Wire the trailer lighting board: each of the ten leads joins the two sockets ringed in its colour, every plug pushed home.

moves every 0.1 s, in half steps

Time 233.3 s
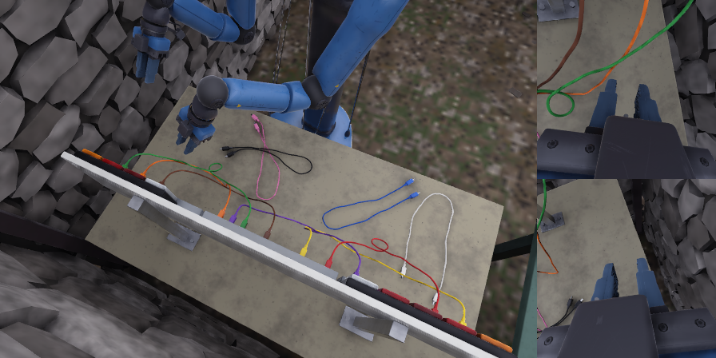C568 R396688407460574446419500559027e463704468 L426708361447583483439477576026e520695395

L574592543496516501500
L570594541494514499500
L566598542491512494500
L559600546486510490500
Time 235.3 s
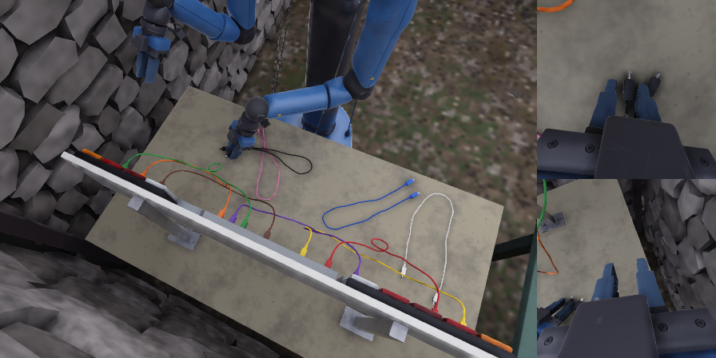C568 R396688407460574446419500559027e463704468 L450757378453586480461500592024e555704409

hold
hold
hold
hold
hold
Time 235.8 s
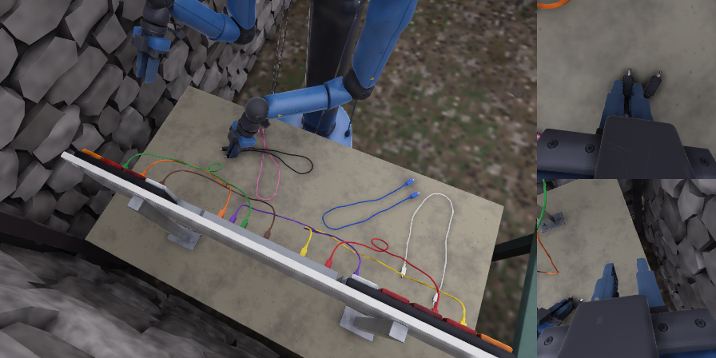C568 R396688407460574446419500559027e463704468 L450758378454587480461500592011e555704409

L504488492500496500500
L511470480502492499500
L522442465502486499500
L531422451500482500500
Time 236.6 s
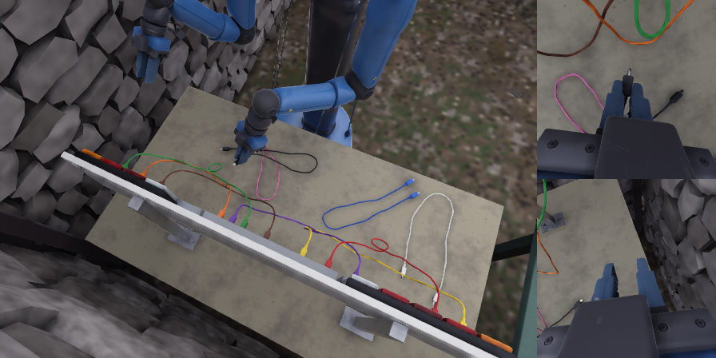C568 R396688407460574446419500559027e463704468 L463729358461587470440500580011e555704408

L545416425499476498500
L546418423498476501500
L545420422498476501500
L546422419497476500500
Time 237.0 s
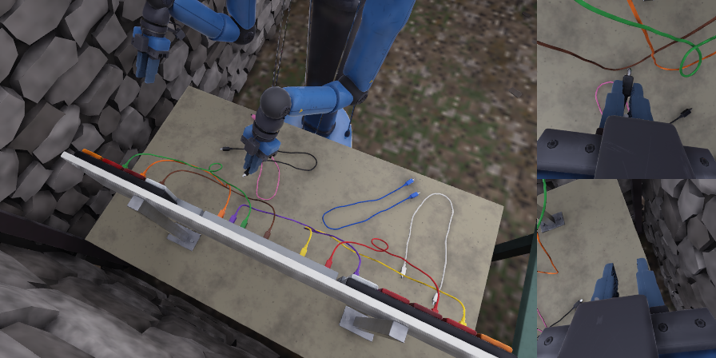C568 R396688407460574446419500559027e463704468 L473712342466587464427500568011e549704403

L542426414497476500500
L539432409498476501500
L535438404498476501500
L532446399497478500500
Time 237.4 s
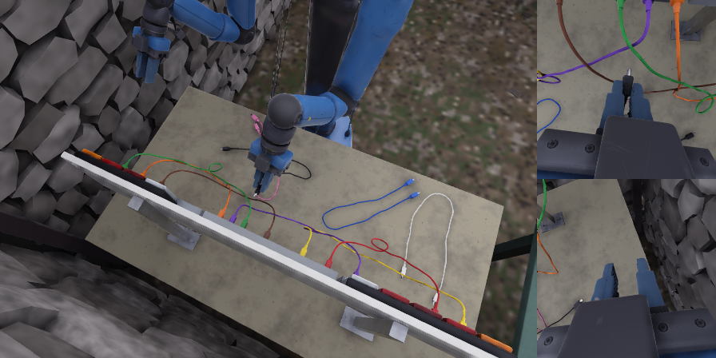C568 R396688407460574446419500559027e463704468 L481698322472586457416500554011e540701392

L517464395499480498500
L501482401500482500500
L493496427500488500500
L489504456500494500500
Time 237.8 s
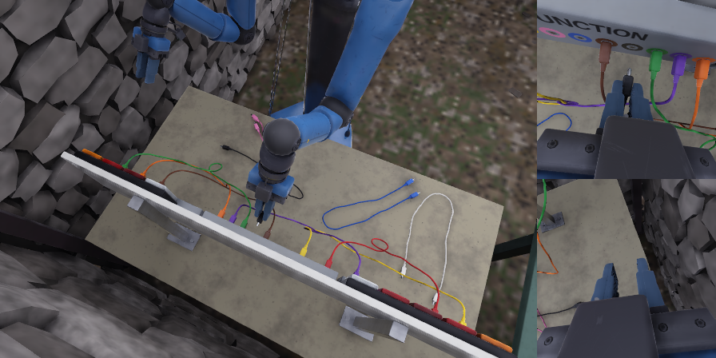C568 R396688407460574446419500559027e463704468 L481694303478586455411500545011e533695378

L492506481
hold
hold
hold
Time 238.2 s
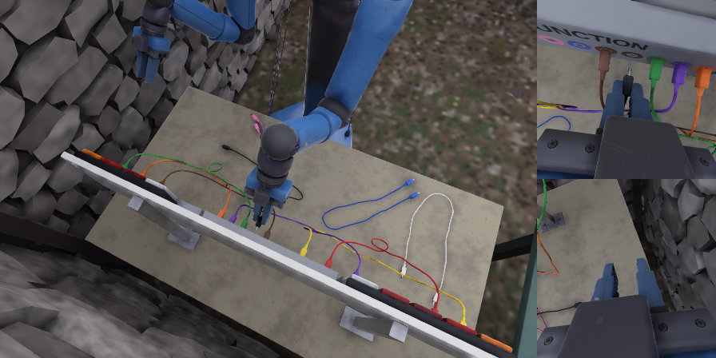C568 R396688407460574446419500559027e463704468 L481695302478586455410500544011e532694377

hold
hold
hold
L500498500
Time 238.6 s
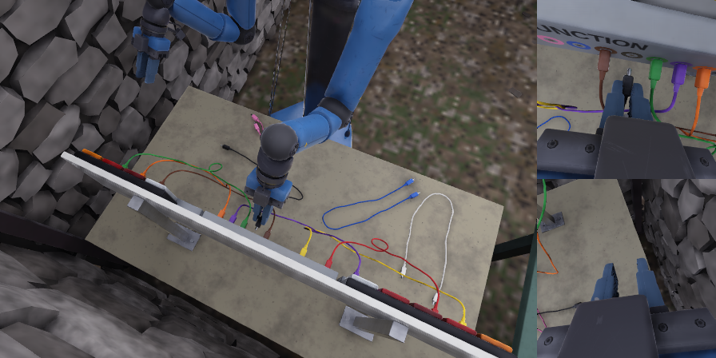C568 R396688407460574446419500559027e463704468 L481695302478586455410500544011e532694377

L499498498
L496500491
L494500485
L493500483
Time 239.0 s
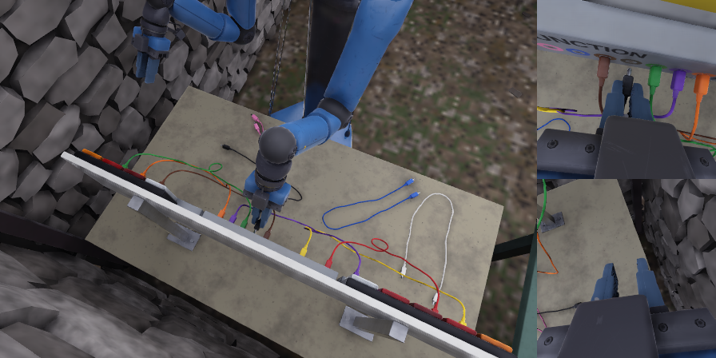C568 R396688407460574446419500559027e463704468 L480695299478586455410500544011e532694376

L492500486
L494498487498500501500
L494498487
L491500484
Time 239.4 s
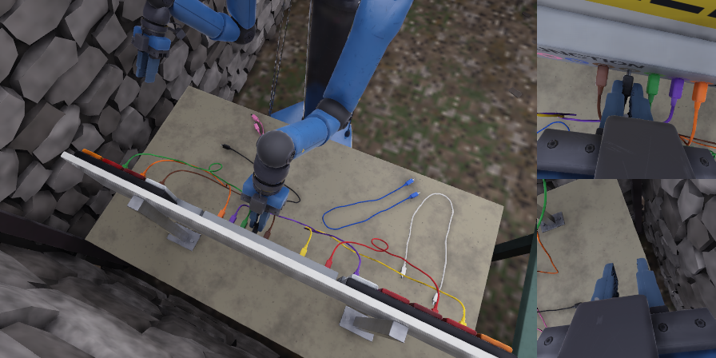C568 R396688407460574446419500559027e463704468 L479695297478586455410500544011e531693374

L491502480
L489502478497500502500
L487504475494500502500
L488504472
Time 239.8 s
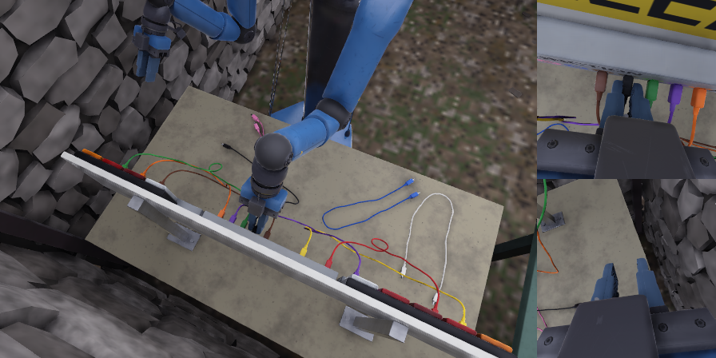C568 R396688408460574446419500559027e464704468 L478695296478586455410500544011e530692373

L485504469492500503500
L485504469
L485504469
hold
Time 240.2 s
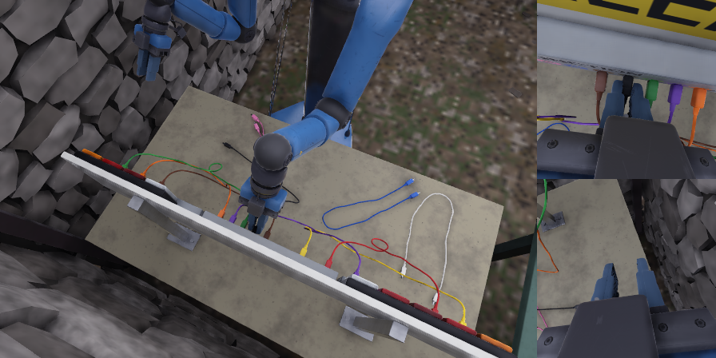C568 R396688408460574446419500559027e464704469 L478695296478587455410501544011e529691372

hold
L491502480495500503500
L496500491497500502500
L498500497
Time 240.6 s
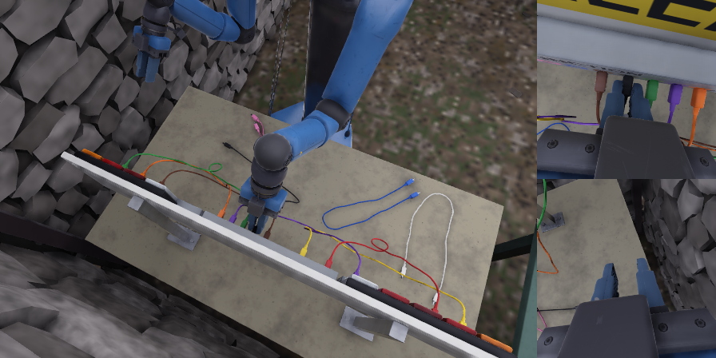C568 R396688407460574446419500559027e463704468 L478695296478587455410500544011e529692373

L500500500
L499500498498500501500
L497500495498500501510
L497500495498500501508
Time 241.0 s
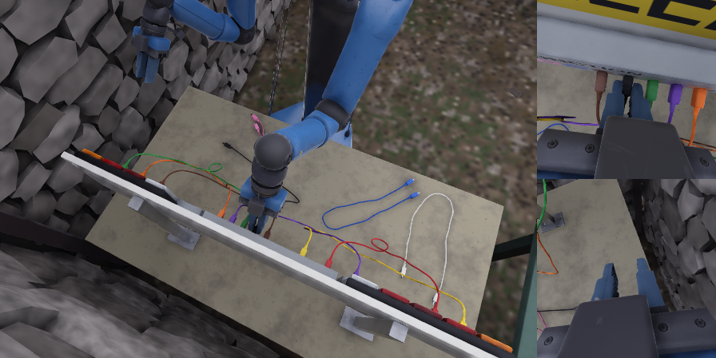C568 R396688407460574446419500559027e463704468 L478695296478586454410500544011e530692373

hold
hold
hold
hold
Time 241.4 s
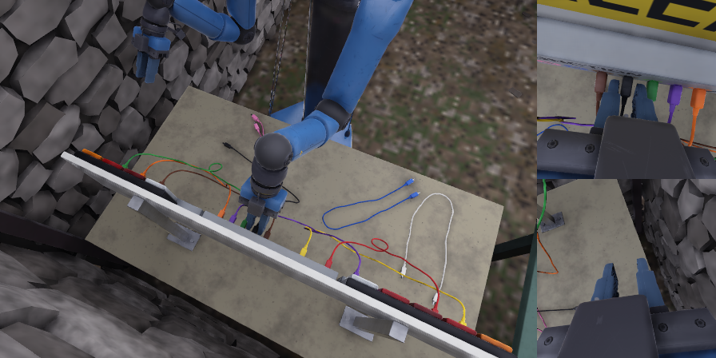C568 R396688407460574446419500559027e463704468 L478695296478586454410500544019e530692373

L499500498500500500500
hold
L501496502
L504482509
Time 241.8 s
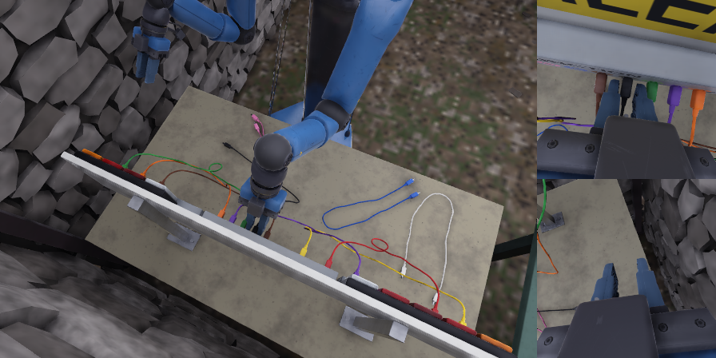C568 R396688407460574446419500559027e463704468 L478695295478586454410500544019e530692373

L506468523500506500507
L501470558500524500500
L495486594499542498500
L482512613499552498500
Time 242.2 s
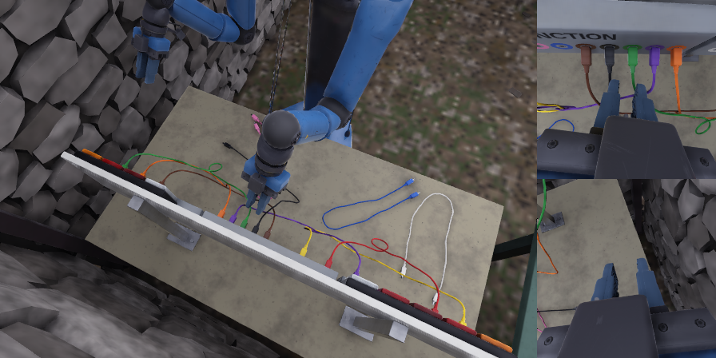C568 R396688407460574446419500559027e463704468 L477690310469586459422501562025e531694377

L470538617500556497500
L463556614502556496500
L460564609503556498500
L459568605503554498500
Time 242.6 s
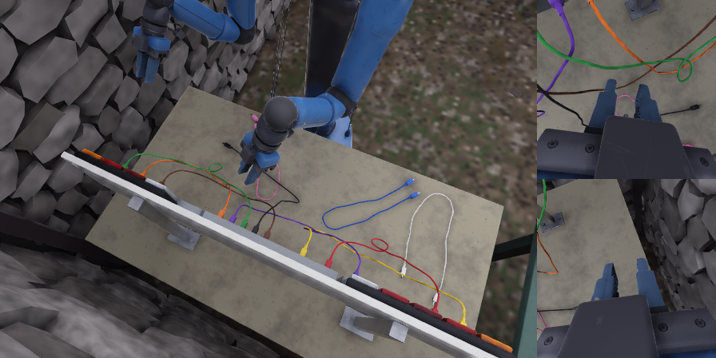C568 R396688407460574446419500559027e463704468 L469702335457587476454502589026e538700390

L459572602502554499500
L460576599503552500500
L459576598503552500500
L459578595503552500500
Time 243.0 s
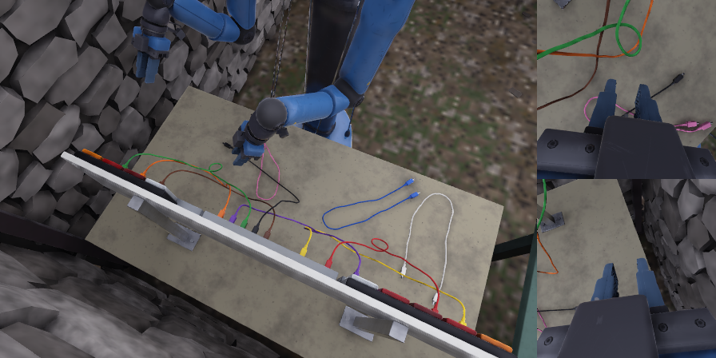C568 R396688407460574446419500559027e463704468 L460718357452587495492501600026e545703400

L461582594503550500500
L461584591503550500500
L463584587501550502500
L467586582501548502500
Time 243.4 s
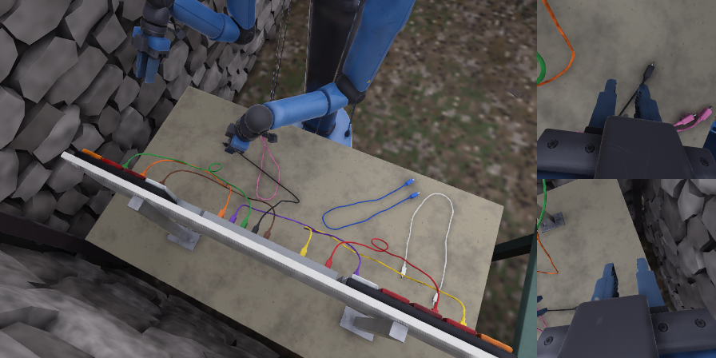C568 R396688407460574446419500559027e463704468 L452737376453587514529500596026e548704404

L471584574501546502500
L479564554501534502500
L487540534501520502500
L494518516501510502500
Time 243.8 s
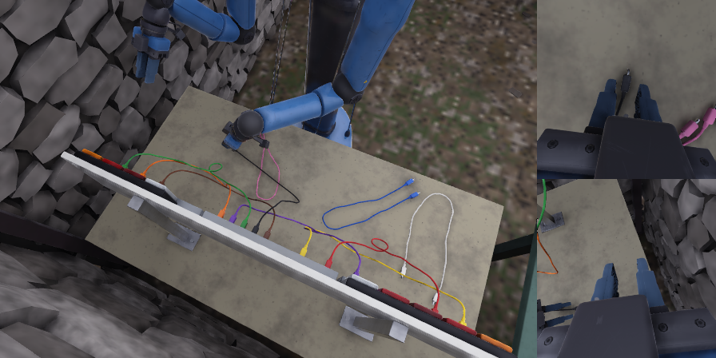C568 R396688407460574446419500559027e463704468 L448749387457587525550500587026e546703404

hold
L500500500
hold
L500502500
L497508500
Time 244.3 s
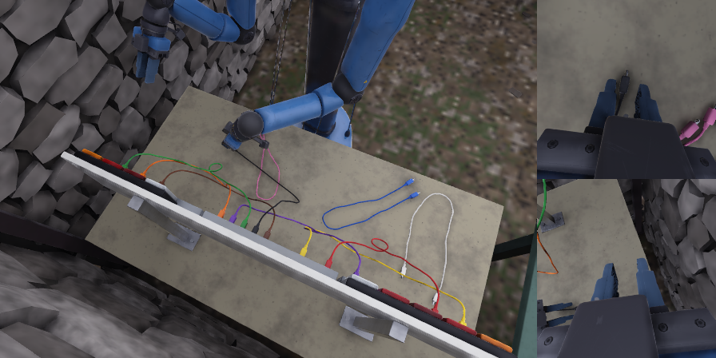C568 R396688407460574446419500559027e463704468 L448749387457587526550500586026e546703404

L494518502
L494528502
L497532502
L498528501
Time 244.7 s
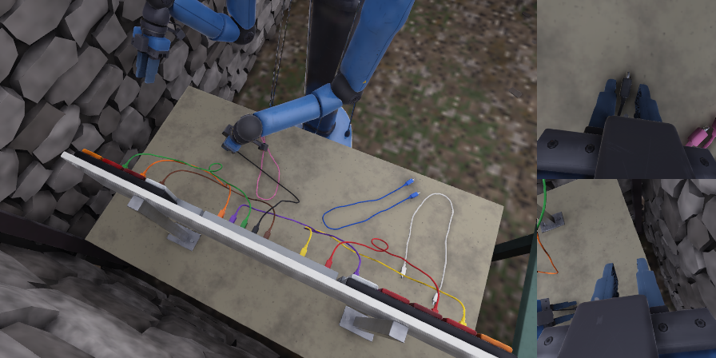C568 R396688407460574446419500559027e463704468 L447755387457587526550500586026e545703404

L498522501498500501474
L500512500
hold
hold
